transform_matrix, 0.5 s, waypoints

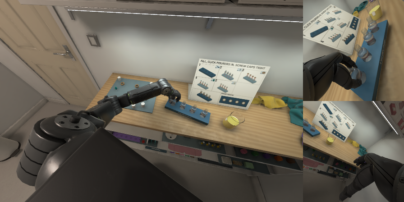R 309 -478 1173, 0 0 -100, 100 0 0, 81, tips 13 -10 103, 18 89 104, 3 90 105, -11 90 102, -24 88 86. L 572 139 914, 3 2 -100, -84 54 -1, 29, tips 12 -16 104, 20 -57 105, 5 -59 105, -9 -36 47, -18 -35 43. Base. Head 32 52. Camera 116 39 1473, 52 33 -78, 53 -85 0
right matrix: 0.000 1.000 -0.002 0.309 1.000 0.000 0.002 -0.478 0.002 -0.002 -1.000 1.173; gripper: 0.081; thumb: 0.013 -0.010 0.103; index: 0.018 0.089 0.104; middle: 0.003 0.090 0.105; ring: -0.011 0.090 0.102; little: -0.024 0.088 0.086
left matrix: -0.542 -0.840 0.026 0.572 -0.840 0.543 0.019 0.139 -0.030 -0.011 -0.999 0.914; gripper: 0.029; thumb: 0.012 -0.016 0.104; index: 0.020 -0.057 0.105; middle: 0.005 -0.059 0.105; ring: -0.009 -0.036 0.047; little: -0.018 -0.035 0.043
base: 0.000 0.000 0.000
head: 0.563 0.902

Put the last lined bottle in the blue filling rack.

right matrix: 0.000 1.000 -0.002 0.308 1.000 0.000 0.001 -0.478 0.001 -0.002 -1.000 1.173
left matrix: -0.542 -0.840 0.027 0.572 -0.840 0.543 0.020 0.139 -0.031 -0.011 -0.999 0.912; gripper: 0.015; thumb: 0.012 -0.018 0.105; little: -0.018 -0.034 0.044
